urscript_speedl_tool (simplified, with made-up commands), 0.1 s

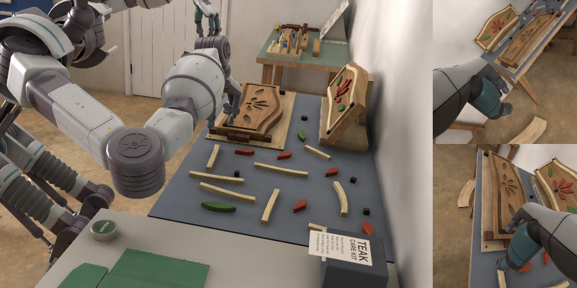R 48 541 1279, -10 99 -11, 67 14 73, 49, tips 22 11 153, 21 105 154, 8 54 93. L -22 433 1974, 0 100 0, -79 0 61, 26, tips 22 -35 153, 30 -81 154, 6 -81 154. Camera 609, 3 44 90, 100 -6 0

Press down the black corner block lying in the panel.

right: speedl(in_tool([0.012, -0.006, 0.007, 0.00, 0.00, 0.00]), a=5)
right: rq_move(151)
right: set_thumb([0.000, 0.000, 0.000])
right: set_index([0.000, 0.000, 0.000])
right: set_middle([0.000, 0.000, 0.000])
left: speedl(in_tool([0.000, 0.001, 0.000, 0.00, 0.00, 0.00]), a=5)
left: rq_move(200)
left: set_thumb([0.000, 0.000, 0.000])
left: set_index([0.000, 0.000, 0.000])
left: set_middle([0.000, 0.000, 0.000])
